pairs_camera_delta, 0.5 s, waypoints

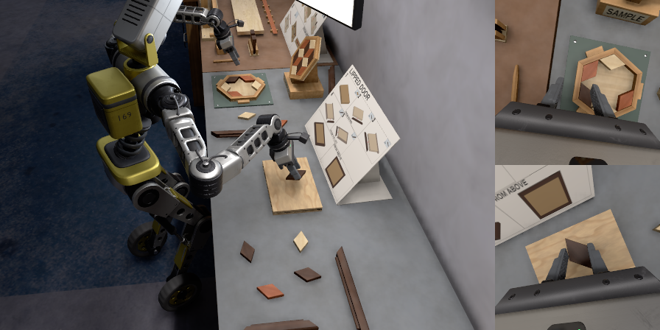R 160 19 1398, 46 67 58, -7 68 -73, 37. L -48 -467 1888, 41 64 64, 6 69 -72, 51. Base. Camera 1897, 0 -73 -69

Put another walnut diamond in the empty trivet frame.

R: position x=-42 y=-134 z=+142 rotation rx=+0.1 ry=-2.9 rz=-2.4 grip=-6 | L: position x=-23 y=-10 z=+10 rotation rx=+0.0 ry=+1.0 rz=+0.8 | base forward=+0 left=+0 turn_left=+0.0
